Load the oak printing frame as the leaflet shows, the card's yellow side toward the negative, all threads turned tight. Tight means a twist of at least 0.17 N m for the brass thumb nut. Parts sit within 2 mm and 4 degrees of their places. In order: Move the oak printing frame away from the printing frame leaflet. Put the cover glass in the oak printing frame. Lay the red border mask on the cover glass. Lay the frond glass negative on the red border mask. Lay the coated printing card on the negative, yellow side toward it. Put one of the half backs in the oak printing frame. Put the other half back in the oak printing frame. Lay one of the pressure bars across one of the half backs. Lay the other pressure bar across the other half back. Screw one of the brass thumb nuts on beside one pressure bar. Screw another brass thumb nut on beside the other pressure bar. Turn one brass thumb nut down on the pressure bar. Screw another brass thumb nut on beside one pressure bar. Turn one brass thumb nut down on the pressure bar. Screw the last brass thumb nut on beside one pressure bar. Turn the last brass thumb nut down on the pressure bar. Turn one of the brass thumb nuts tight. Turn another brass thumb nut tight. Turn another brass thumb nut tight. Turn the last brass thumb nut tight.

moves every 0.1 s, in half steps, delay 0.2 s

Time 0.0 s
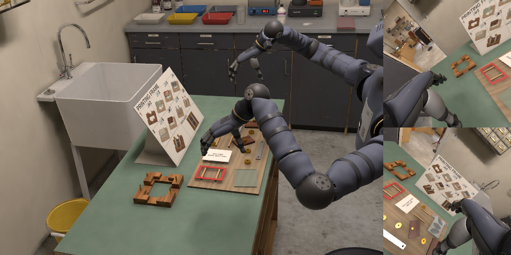C530 R543669635500600500402500519096t515488623i521606624m504606625r487607622l472604602e618659680 L512679523500600500598500481096t515512623i521394624m504394625r487393622l472396602e564669453

hold
B501500496
B505500487
B509500474
R499502504 L496502505 B514500461
R498502506 B518499450
R500502506 B521499440
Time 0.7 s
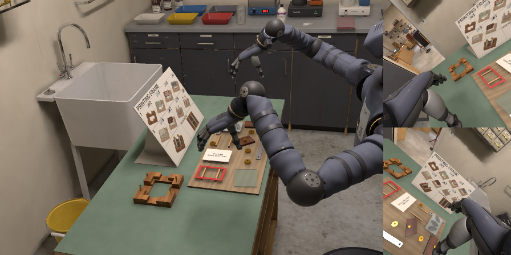C530 R545668641500600500403500525096t515488623i521606624m504606625r487607622l472604602e621659682 L509679532500600500597500476096t515512623i521394624m504394625r487393622l472396602e559669457

L501500504 B523499434
B526498428
B527498424
B527498424
R501500502 B527498426
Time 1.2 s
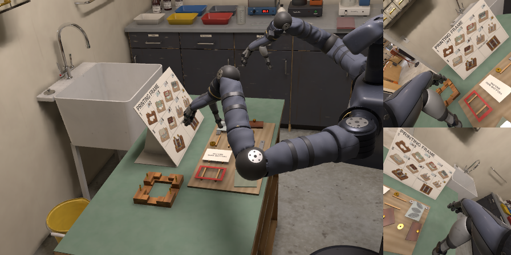C530 R560669671500600500412500547096t515488623i521606624m504606625r487607622l472604602e641660691 L497679574500600500588500453096t515512623i521394624m504394625r487393622l472396602e530669487

B526498429
B523498436
B520499444
R501498496 B517499453
R499498496 L499498496 B513499464
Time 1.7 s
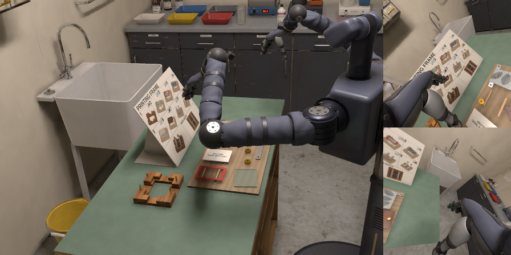C530 R583669699500600500427500569096t515488623i521606624m504606625r487607622l472604602e668660696 L497679622500600500573500431096t515512623i521394624m504394625r487393622l472396602e505669530

B508499476
R499498498 L499498496 B504499489
R497498495 L500498494
hold
hold
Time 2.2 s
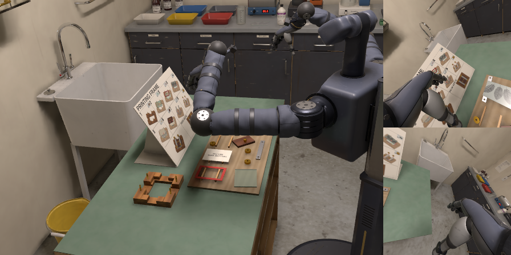C530 R593669708500600500435500576096t515488623i521606624m504606625r487607622l472604602e679660696 L500679638500600500566500424096t515512623i521394624m504394625r487393622l472396602e498668551

hold
hold
hold
hold
B500500500
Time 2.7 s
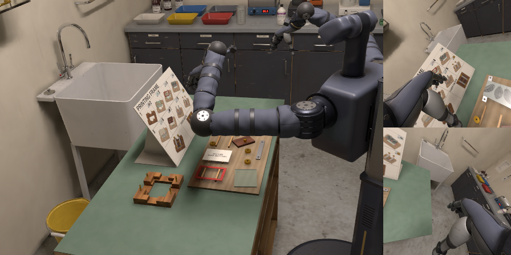C530 R592669707500600500434500576096t515488623i521606624m504606625r487607622l472604602e679659696 L500679638500600500566500425096t515512623i521394624m504394625r487393622l472396602e498669550

hold
Li501500500r500516501l500505502
Li502500500m501500500r500543492l502529507
Li502500500m502500500r502561465l506557491
Lr503546448l507557463
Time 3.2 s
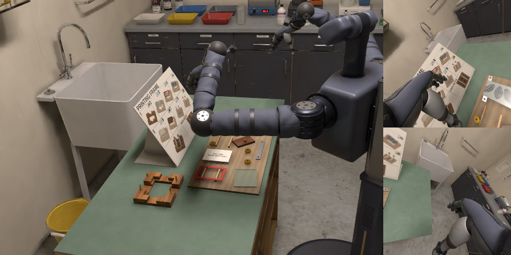C530 R592669707500600500434500576096t515488623i521606624m504606625r487607622l472604602e679659696 L500679638500600500566500425096t515512623i522395624m504394625r487405623l472400604e498669550

Ll504530455
Lr501503482l500506469
Ll500499488
L501500498t500498501i500504501m500502500r500499496
L502506484500504500500t500489501i500514501m500511500
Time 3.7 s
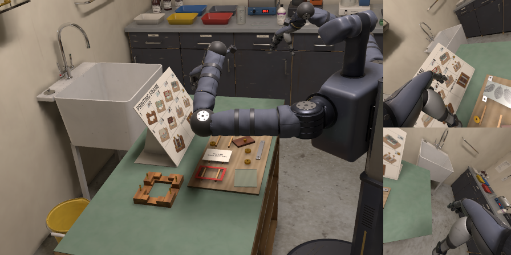C530 R592669707500600500434500576096t515488623i521606624m504606625r487607622l472604602e679659696 L500679638500600500566500425096t515512623i523394624m506394625r490461570l478461562e498669550

L506514464500510500500t500489501i501514501m500512500
L512524435500518500500t500487500i501511500m500512500
L513534408500524500500t500488500i500511500m500512500
L513544387500530500500t500487500i500510500m500512500
L508550376501536498500t500493500i500504500m500505500
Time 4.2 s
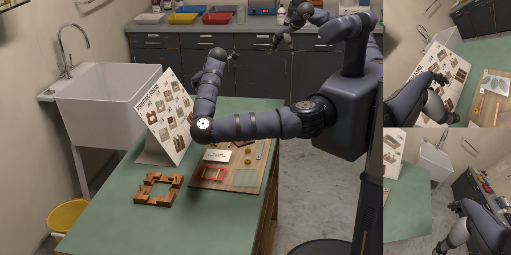C530 R592669707500600500434500576096t515488623i521606624m504606625r487607622l472604602e679659696 L501683628500600500558500418073t515498624i524411626m506408625r490460566l479461560e497671541

L494554374501540498500t500495500i500502500m500505500
L478556378500542500500t500495500i500503500r500500499l500499499
L455558388500542500500t499500500i500501500m500502500r499500500
L431560400499542498500t499500500m500501500r499500500
L409558416501542498500t500501500r500500501
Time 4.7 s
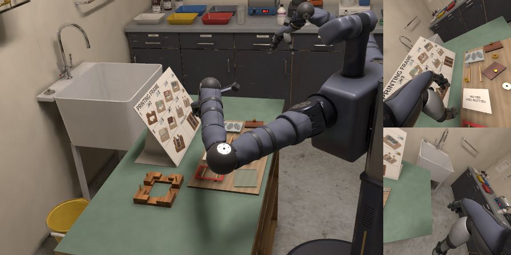C530 R592669707500600500434500576096t515488623i521606624m504606625r487607622l472604602e679660696 L499697595499600500526500403051t515486624i524420626m506419625r490460566l479461560e509670498

L395558429500540500500r501500500
L385556443499538502500
L382552454500536500500
L393548468500532500500
L411546477499526502500
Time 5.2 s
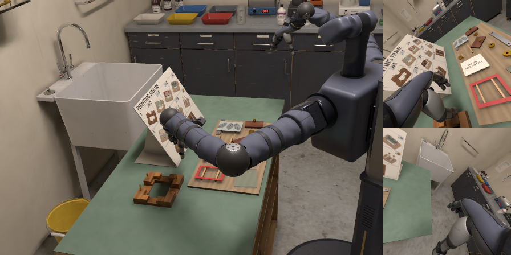C530 R592669707500600500434500576096t515488623i521606624m504606625r487607622l472604602e679660696 L472713575500600500489500401052t515487624i524420626m506420625r490460566l478460559e516666489

L444540486497516503500e474524542
L475536493
L492524498499502502500
L500516500
hold
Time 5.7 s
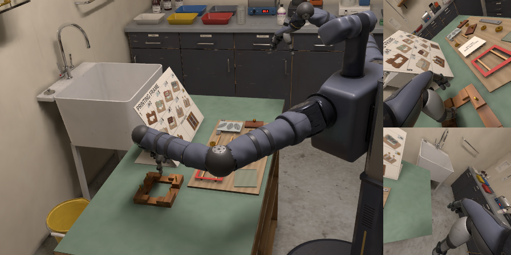C530 R592669707500600500434500576096t515488623i521606624m504606625r487607622l472604602e679660696 L456724571500600500474500403052t515487624i524420626m506420625r491460566l478460559e508674501

hold
hold
hold
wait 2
L498518499
L498536499
